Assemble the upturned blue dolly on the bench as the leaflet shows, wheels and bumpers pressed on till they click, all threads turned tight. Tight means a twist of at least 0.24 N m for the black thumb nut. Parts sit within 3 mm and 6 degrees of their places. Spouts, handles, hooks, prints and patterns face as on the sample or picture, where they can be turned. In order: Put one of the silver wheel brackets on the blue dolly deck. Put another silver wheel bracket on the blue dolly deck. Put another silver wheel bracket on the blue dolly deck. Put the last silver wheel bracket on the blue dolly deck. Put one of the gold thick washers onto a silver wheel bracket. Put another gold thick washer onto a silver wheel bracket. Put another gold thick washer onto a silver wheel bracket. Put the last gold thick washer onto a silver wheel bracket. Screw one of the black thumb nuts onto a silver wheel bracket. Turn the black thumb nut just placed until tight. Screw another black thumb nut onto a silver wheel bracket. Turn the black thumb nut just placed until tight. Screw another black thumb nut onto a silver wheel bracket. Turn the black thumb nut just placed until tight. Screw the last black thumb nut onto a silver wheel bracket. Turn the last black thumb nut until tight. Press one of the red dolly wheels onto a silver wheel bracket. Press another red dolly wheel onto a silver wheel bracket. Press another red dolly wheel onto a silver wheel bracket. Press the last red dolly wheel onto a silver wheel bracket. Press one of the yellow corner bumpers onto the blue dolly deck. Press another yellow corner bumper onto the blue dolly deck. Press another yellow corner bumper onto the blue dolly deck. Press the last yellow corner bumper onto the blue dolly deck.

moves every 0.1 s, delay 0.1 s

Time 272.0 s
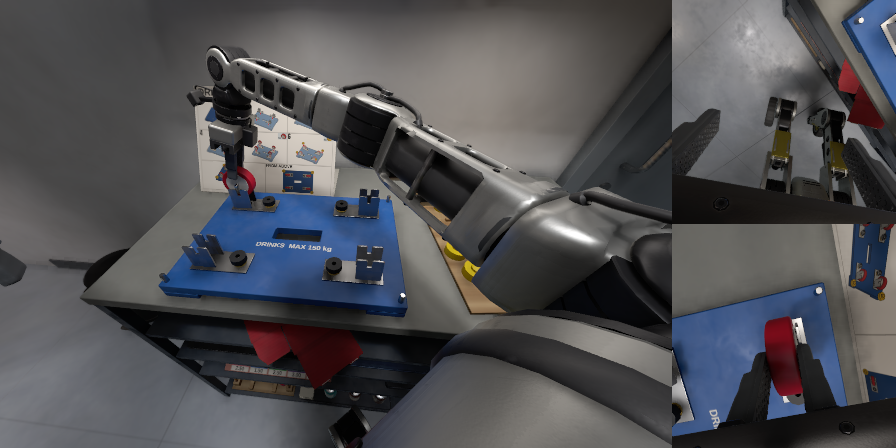C542 R440570370474597503510500599024e513530328 L418542270500600500583500555110e383506210 E466542

R500505500
R500505500
R501505500
R500505500
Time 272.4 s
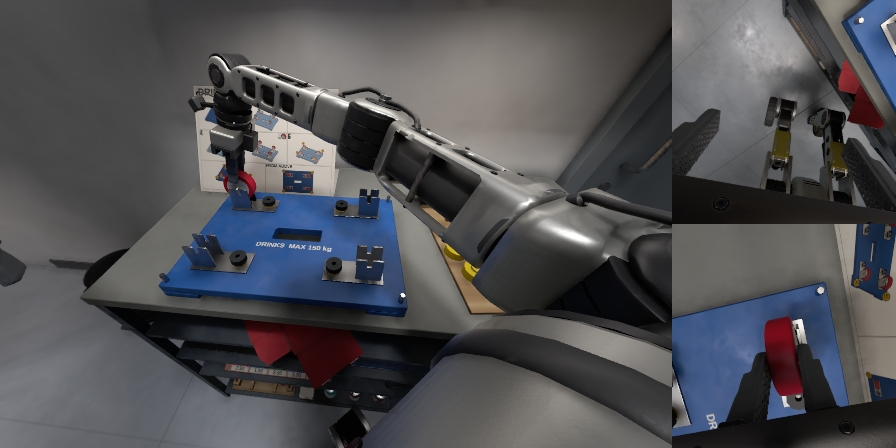C542 R440572370474597503510500599024e513531329 L418542270500600500583500555110e383506210 E466542

R500505500
R500505500
R500505500
R500505500
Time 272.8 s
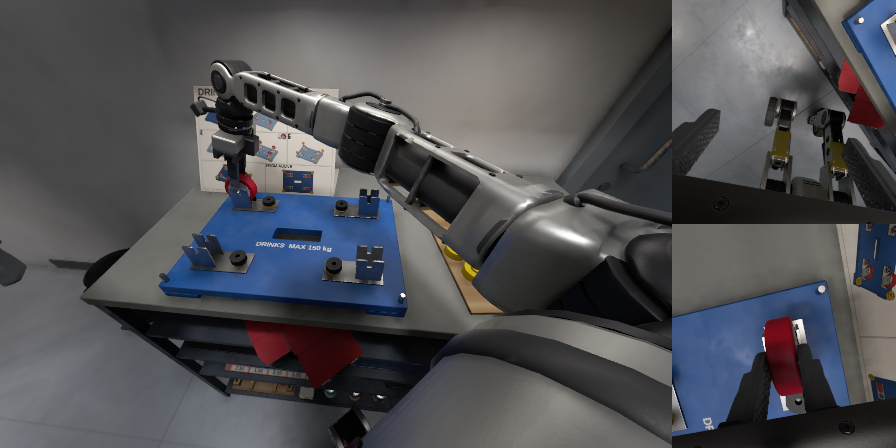C542 R440575370474597503510500599024e513533329 L418542270500600500583500555110e383506210 E466542

R500505500
R500505500
R500507500
R500510500
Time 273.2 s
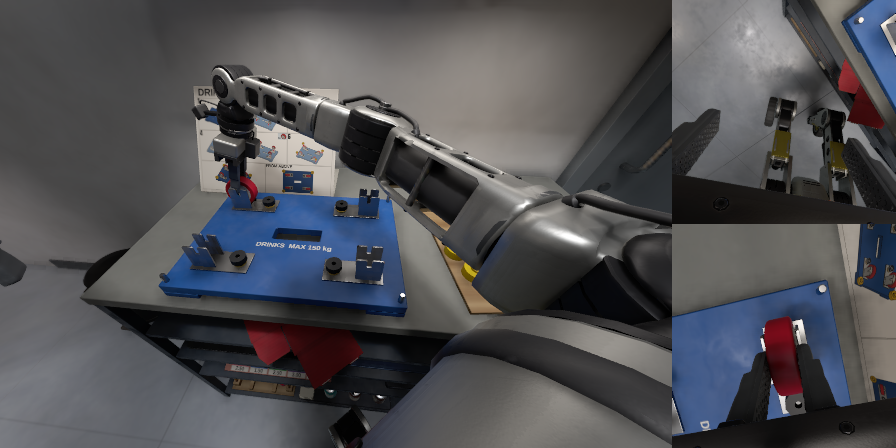C542 R440576370474596503510500599024e513534329 L418542270500600500583500555110e383506210 E466542

R500512500
R500514499
R500516499
R500519499
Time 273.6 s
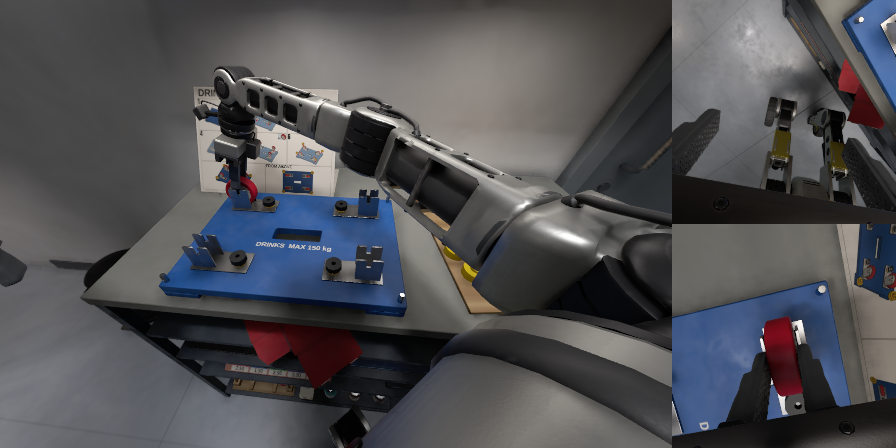C542 R439576370473596503511500599024e514534330 L418542270500600500583500555110e383506210 E466542

R500521499
R500524499
R500526500
R500528500
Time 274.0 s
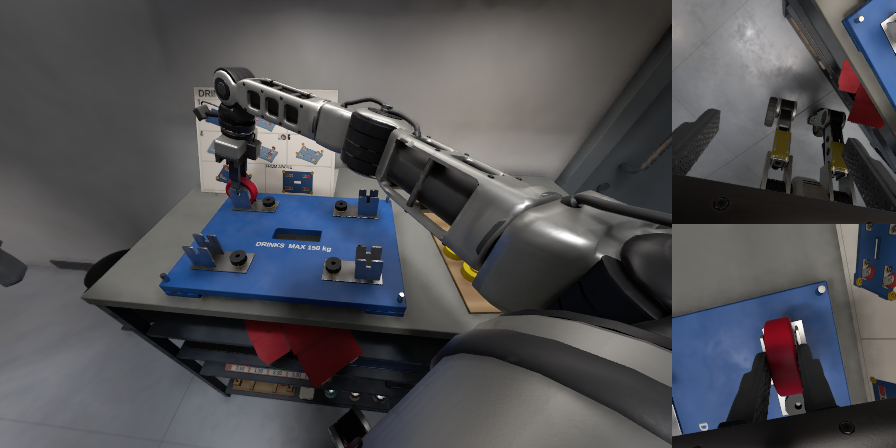C542 R439576371473596504511499599024e513534330 L418542270500600500583500555110e382506210 E466542

R499502502500500500500
R499502501499500499500
hold
hold
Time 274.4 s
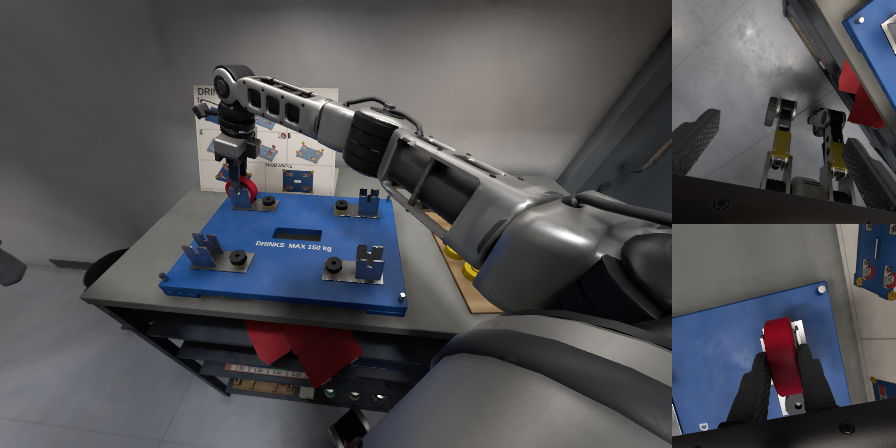C542 R440576370473596504511499599024e514534330 L418542270500600500583500555110e383506210 E466542

hold
hold
R500501500499499498500
R500499500
hold
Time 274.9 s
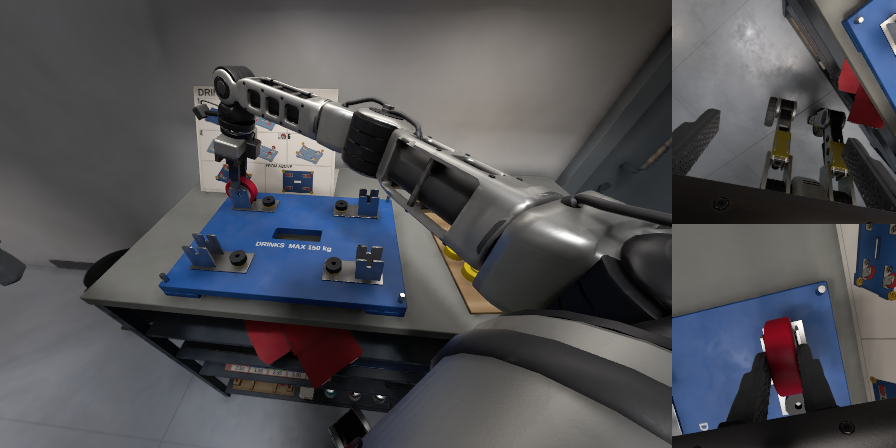C542 R440576370473596504511499599024e514534329 L418542270500600500583500555110e383506210 E466542

hold
R500500500500500500500
hold
L500501500
hold
R500500500500500500514
hold
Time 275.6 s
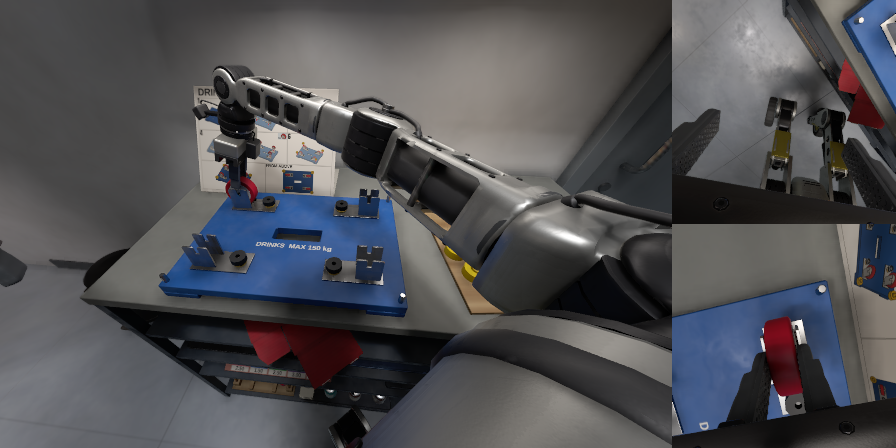C542 R440576370473596503511499599036e514534329 L418542270500600500583500555110e383506210 E466542

hold
hold
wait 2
R501487500499501499500
R505474499499502498500
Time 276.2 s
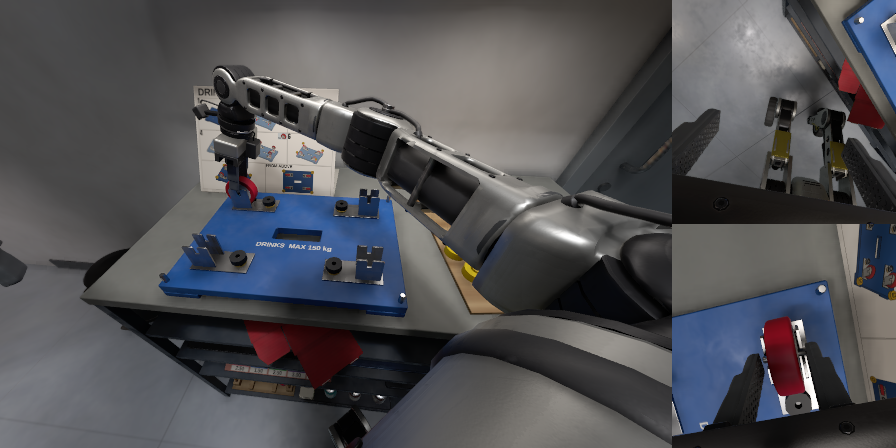C542 R440574370474596503511500599038e514533329 L418542270500600500583500555110e383506209 E466542

R522470497498506498500
R541476497497511498500
R553483497496514498500
R556488495496515498500
